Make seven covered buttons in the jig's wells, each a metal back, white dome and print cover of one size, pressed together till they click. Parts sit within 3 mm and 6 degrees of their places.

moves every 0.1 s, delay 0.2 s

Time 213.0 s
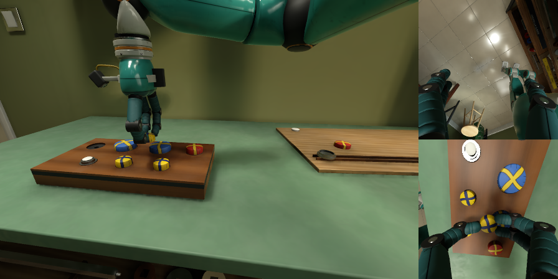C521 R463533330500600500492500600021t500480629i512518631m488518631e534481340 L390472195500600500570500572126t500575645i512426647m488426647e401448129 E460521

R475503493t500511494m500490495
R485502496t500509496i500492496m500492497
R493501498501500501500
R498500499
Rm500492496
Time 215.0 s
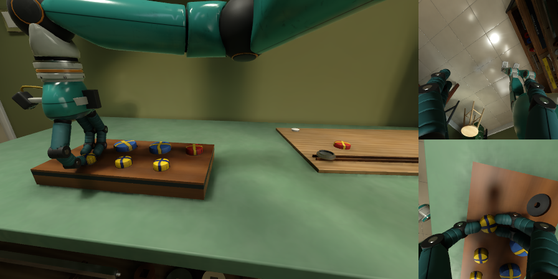C521 R441541325500600500489500599021t500480629i512518630m488518631e515484333 L390472195500600500570500572126t500575645i512426647m488426647e401449129 E460521

R500510500t500509496i500492496m500492497
R501505500t500503499i500497499m500497499
R501499500t500499500i500501500m500501500
Rt500498500i500502500m500502500
R501499500t500497500i500503500m500503500
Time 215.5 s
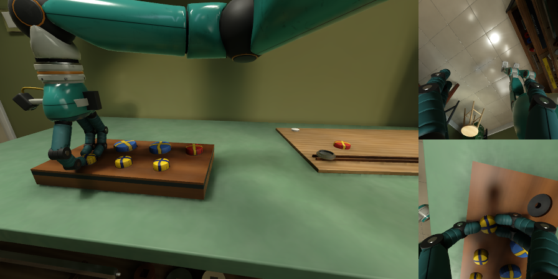C521 R441541325500600500489500599021t500480629i512518630m488518630e515485333 L390472195500600500570500572126t500575645i512426647m488426647e401449129 E460521

hold
R500499500i500503500m500502500
hold
R500495500t500500501i500501501m500501500
R502489501
R510484505
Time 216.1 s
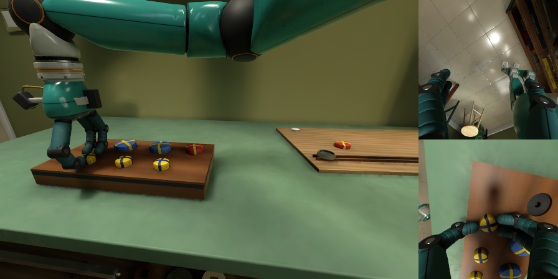C521 R441541325500600500489500599028t500477629i512522630m488521630e516484333 L390472195500600500570500572126t500575645i512426647m488426647e401449129 E460521

R520483509500501500500t500497500i500503500m500503500
R533486515
R542491518499502500500
R548496519499503500500t500499500e548492514
R550499518500503499500e550492511
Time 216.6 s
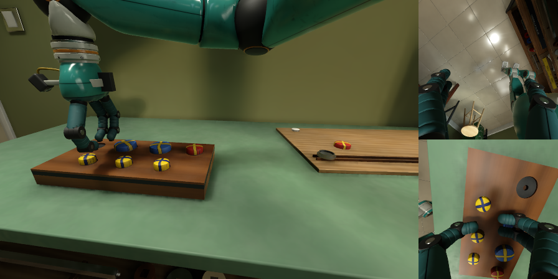C521 R452533330500600500490500599032t500475629i512524631m488524631e529481339 L390472195500600500570500572126t500575645i512426647m488426647e401449129 E460521

R551500517500503499500
R551500516500503500500
R552500514500504500500
R552500513499504499500
R553500511499504499500
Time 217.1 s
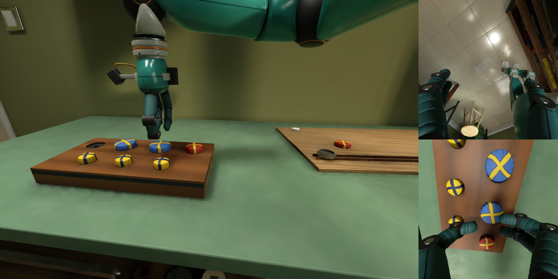C521 R479532339499600501496499600034t500474629i512525631m488525631e558476341 L390471195500600500570500572126t500575645i512426647m488426647e401448129 E460521

R553500509500504500500
R553500508500504500500
R553500507500504499500
R553501505500503499500
R554501503500503500500
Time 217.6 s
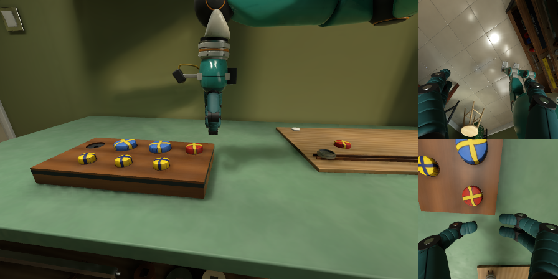C521 R508532344500600500504500600034t500474629i512525631m488525631e585465334 L390471195500600500570500572126t500575645i512426647m488426647e401448129 E460521

R554504501500504500500
R553506500500504500500
R553508498500503500500
R553508497500503500500
R551509495e510468472
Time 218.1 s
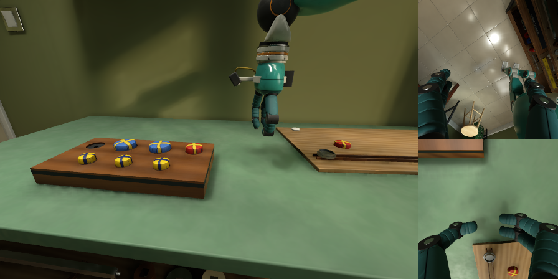C521 R537534344500600500510500599034t500474629i512525631m488525631e602443317 L390471195500600500570500572126t500575645i512426647m488426647e401448129 E460521

R549509494499502500500
R543507494
R535505495500501499500
R524502496
R515502497
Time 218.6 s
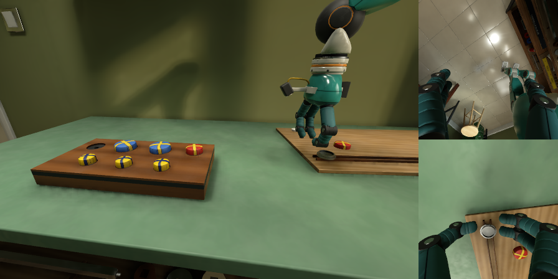C521 R563539341500600500514500599034t500474629i512525631m488525631e605429304 L390472195500600500570500572126t500575645i512426647m488426647e401449129 E460521

R508501499
hold
R500500500
hold
hold
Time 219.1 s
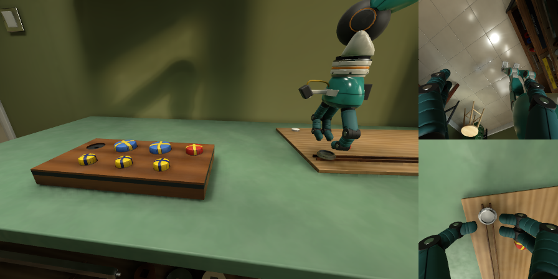C521 R569540340500600500514500599034t500474629i512525631m488525631e605428302 L390472195500600500570500572126t500575645i512426647m488426647e401449129 E460521

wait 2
R500505499
R500509499
R500512499
R500512499
R500509499
R500505500t500505500i500496500m500496500
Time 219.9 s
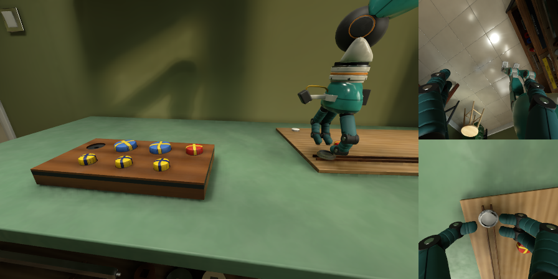C521 R568543340500600500514500599034t500474629i512525631m488525631e605430305 L390472195500600500570500572126t500575645i512426647m488426647e401449129 E460521

R500503500t500506500i500495500m500495500
Ri500495500m500495500
Rt500503500i500495500m500495500
R500500500t500497500i500495500m500499500
Rt500498499i500499499
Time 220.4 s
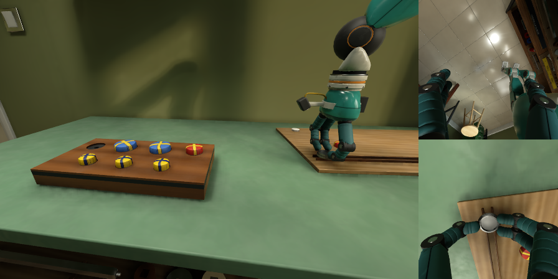C521 R568546339500600500514500599025t500479629i512520631m488521631e605431306 L390472195500600500570500572126t500575645i512426647m488426647e401449129 E460521

Rt500501498i500498498m500498498
R500500500t500503499i500498499m500497499
R500495500
R498489500
R491483502t500503499m500497499
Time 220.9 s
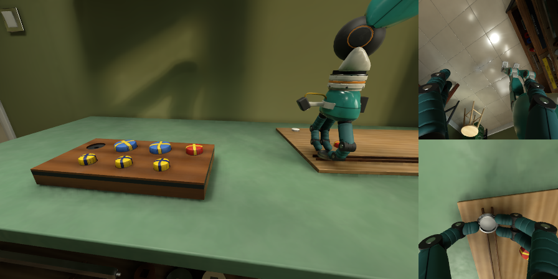C521 R568546339500600500514500599024t500478629i512518630m488520630e605430305 L390472195500600500570500572126t500575645i512426647m488426647e401449129 E460521

R481480504t500504499i500498499m500496499
R467481506
R455485507i500497499
R449489508
R448490508500501500500
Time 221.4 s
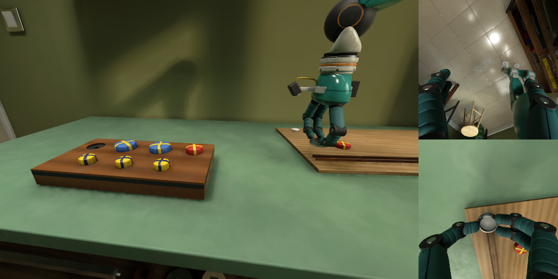C521 R558536341500600500514500599024t500478630i512518630m488519631e604433307 L390472195500600500570500572126t500575645i512426647m488426647e401449129 E460521

R447491507
R447492506
R446494505
R446496505e465542533
R446498504e461536529
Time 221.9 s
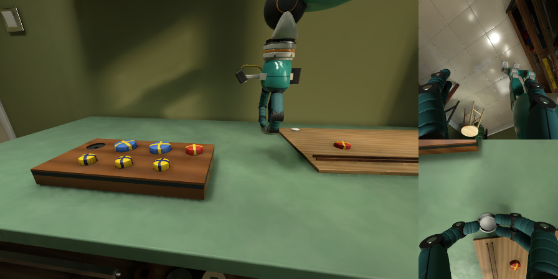C521 R529531346501600500515500599024t500478630i512517630m488519631e596455326 L390472195500600500570500572126t500575645i512426647m488426647e401449129 E460521

R446499502500500501500e456534525
R446500501e452531521
R446501501500500500500e447525518
R445500500
R446501498
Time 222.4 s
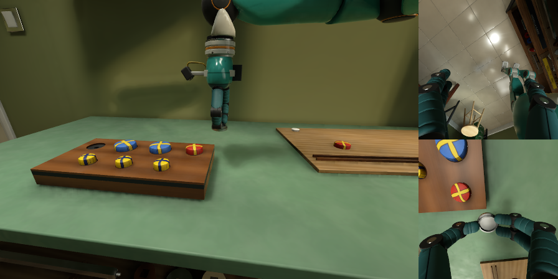C521 R500530347500600500515500599024t500478630i512517630m488519631e571472339 L390472195500600500570500572126t500575645i512426647m488426647e401449129 E460521

R446500498
R446500498
R446500497
R447501496t500505497
R448503495t500506497m500495498
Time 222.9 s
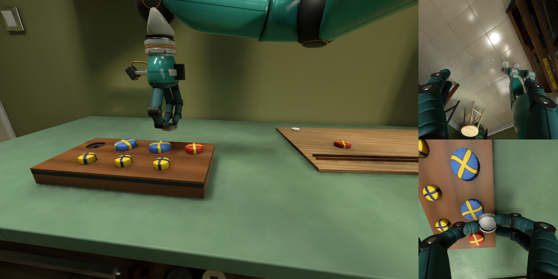C521 R470530347500600500515500599024t500478630i512517630m488519631e541479341 L390471195500600500570500572126t500575645i512426647m488426647e401448129 E460521

R450504494i500497499
R457505495m500494497
R465506495e466497487
R476505497t500506497
R486503498
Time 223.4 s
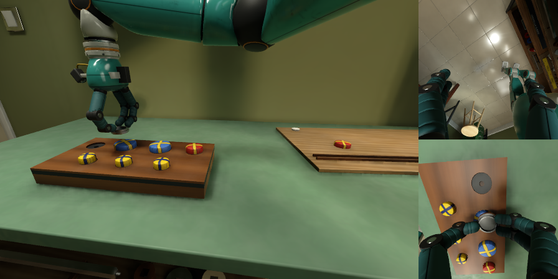C521 R444532345501600500515500599024t500478630i512518631m488519631e516479335 L390471195500600500570500572126t500575645i512426647m488426647e401448129 E460521

R493502499
hold
hold
hold
hold
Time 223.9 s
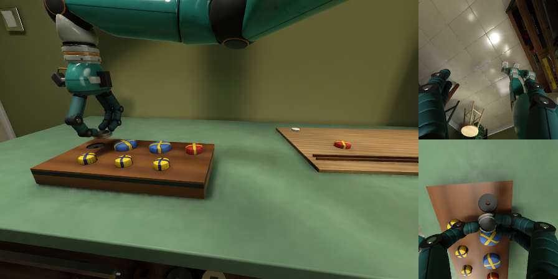C521 R439533344500600500515500599024t500478630i512518631m488519631e513479333 L390472195500600500570500572126t500575645i512426647m488426647e401448129 E460521

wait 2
R494504501
R487508502
R485510502
R487509503500500500500
R491509502
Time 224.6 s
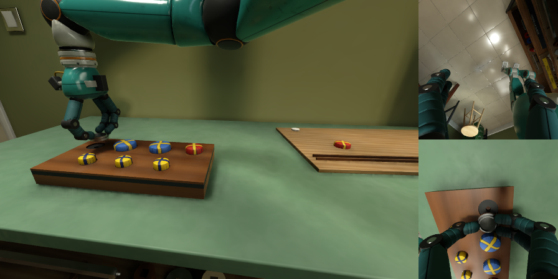C521 R434536344500600500515500599024t500478630i512518631m488519631e508480330 L390472195500600500570500572126t500575645i512426647m488426647e401448129 E460521

R496508501
R499507500
R500505500
R500504500
R500504500t500505498i500497499m500496498
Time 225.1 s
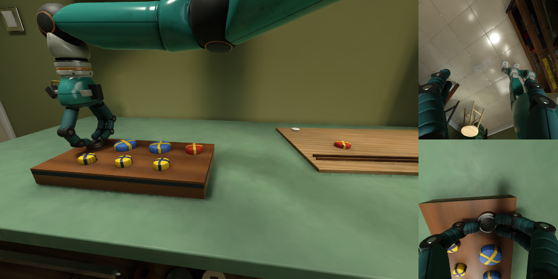C521 R432540345500600500515500599024t500478630i512518631m488519631e505481328 L390472195500600500570500572126t500575645i512426647m488426647e401448129 E460521

Rt500502499i500499499m500498499
R500500500t500499500i500501500m500501500
Rt500497500i500502500m500502500
Rt500496500i500504500m500504500
Rt500498500i500505500
hold
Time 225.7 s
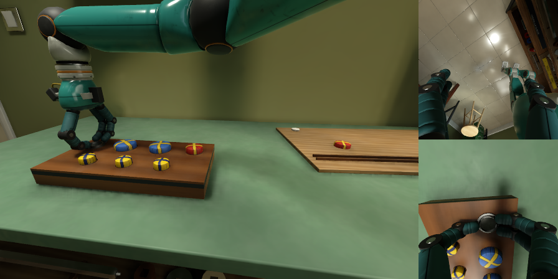C521 R432541345500600500515500599027t500476629i512519631m488521631e505482328 L390472195500600500570500572126t500575645i512426647m488426647e401448129 E460521

hold
Rm500500499
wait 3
R500495500
R502489501t500501500
R510484504t500503499i500498499m500498499
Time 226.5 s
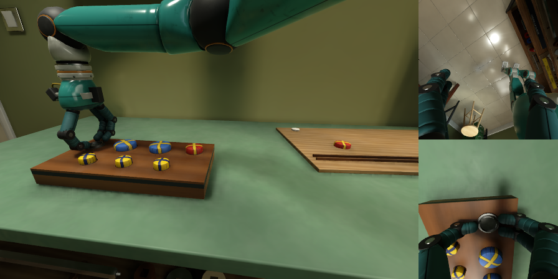C521 R432540345500600500515500599031t500475629i512523631m488523630e505482328 L390472195500600500570500572126t500575645i512426647m488426647e401449129 E460521

R520482507t500503500i500497500m500498500
R533485511i500498500m500499500
R543490514t500503499i500497499m500498499
R548496516t500499500i500499500m500499500e548498519
R549499517t500501499i500498499m500498499e549497516
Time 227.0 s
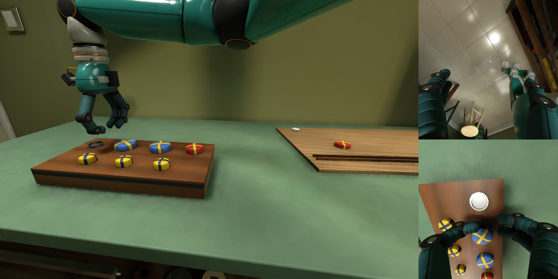C521 R446533350500600501515499599026t500478629i512521630m488522630e519480336 L390472195500600500570500572126t500575645i512426647m488426647e401449129 E460521

R550500518t500499500i500500501m500500501e549498512
R551500517t500500501i500501501e547497509
R551499517
R551501517
R550500518
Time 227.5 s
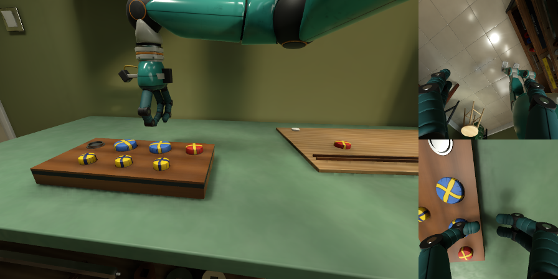C521 R473532359500600500515500599025t500478629i512520631m488521630e546478342 L390472195500600500570500572126t500575645i512426647m488426647e401449129 E460521

R550500517
R551500517
R551501517
R550502517
R550503517
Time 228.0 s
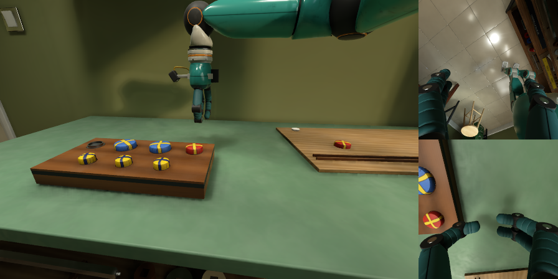C521 R501532368500600500515500599026t500478630i512521631m488521631e570473339 L390471195500600500570500572126t500575645i512426647m488426647e401448129 E460521

R551504518e533483488
R550505517
R550506517
R550508517
R550508517
